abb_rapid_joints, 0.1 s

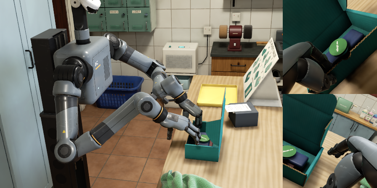R joints 1 33 -6 133 30 -77 35, 523 -224 969, 14 29 -95, 99 -2 14, 95, tips 17 -10 123, 28 98 126, 6 104 125, -18 104 122. L joints 45 34 -64 112 23 -82 69, 530 -17 892, -3 0 -100, -98 19 3, 0, tips 17 -40 123, 24 -54 124, 6 -51 124, -13 -49 121. Torso joints 657. Base. Camera 703 -1454 1688, -25 89 -39, 97 24 -5
T_ROB_R: MoveAbsJ [1.2,33.0,-5.8,133.0,29.7,-76.9,35.1], vmax, fine, tool0;
T_ROB_R: g_MoveTo 94.7;
T_ROB_R: Set_thumb [17.2,-10.5,122.7];
T_ROB_R: Set_index [28.2,97.6,126.0];
T_ROB_R: Set_middle [5.6,103.9,124.7];
T_ROB_R: Set_ring [-17.7,103.6,121.6];
T_ROB_L: MoveAbsJ [45.2,34.1,-63.8,112.3,22.9,-81.6,68.6], vmax, fine, tool0;
T_ROB_L: g_MoveTo 0.0;
T_ROB_L: Set_thumb [17.0,-39.6,122.5];
T_ROB_L: Set_index [24.1,-53.6,123.9];
T_ROB_L: Set_middle [5.6,-51.3,123.8];
T_ROB_L: Set_ring [-12.7,-48.6,120.9];
Set_torso [657.1];
Set_base [0.0,0.0,0.0];

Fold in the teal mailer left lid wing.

T_ROB_R: MoveAbsJ [7.5,35.8,-11.5,131.5,28.3,-84.6,36.1], vmax, fine, tool0;
T_ROB_R: g_MoveTo 77.3;
T_ROB_R: Set_thumb [16.3,-1.6,124.0];
T_ROB_R: Set_index [27.5,90.8,125.2];
T_ROB_R: Set_middle [5.6,91.9,124.7];
T_ROB_R: Set_ring [-16.7,93.5,120.5];
T_ROB_L: MoveAbsJ [44.8,33.9,-64.4,111.4,22.9,-81.0,68.6], vmax, fine, tool0;
T_ROB_L: Set_thumb [22.1,-71.5,105.5];
T_ROB_L: Set_index [22.2,-34.9,114.7];
T_ROB_L: Set_middle [5.6,-41.2,118.2];
T_ROB_L: Set_ring [-11.9,-43.5,118.3];
